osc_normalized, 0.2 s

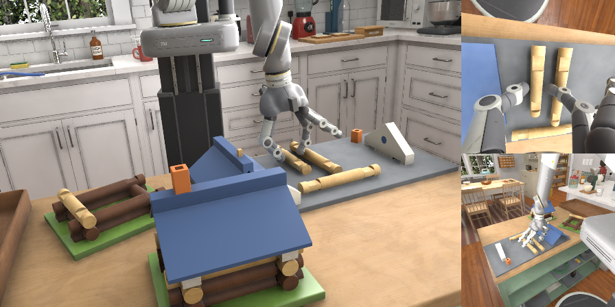R 428 287 48, -5 14 -99, -33 93 15, 34, tips 0 -30 176, 30 125 157, 0 27 178, -30 125 157. Base. Camera 1346 147 410, -93 -1 -36, 2 100 -7

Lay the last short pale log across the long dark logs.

[0.006, -0.002, -0.037, 0.000, 0.000, 0.000, 0.54, 0.000, 0.000, 0.000, 0.000, 0.000, 0.000, 0.000, 0.000, 0.000, 0.000, 0.000, 0.000, 0.000, 0.000, 0.000]
